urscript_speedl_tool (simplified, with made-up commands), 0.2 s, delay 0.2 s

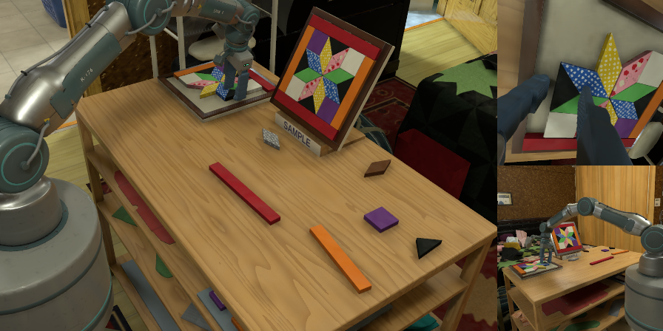R -44 800 1437, -13 97 19, -54 -24 81, 46. Base. Camera 840, 1 61 79, 100 -2 0

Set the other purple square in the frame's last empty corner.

speedl(in_tool([0.001, 0.005, -0.024, 0.00, 0.00, 0.00]), a=5)
rq_move(135)
set_base([0.000, 0.000, 0.00])
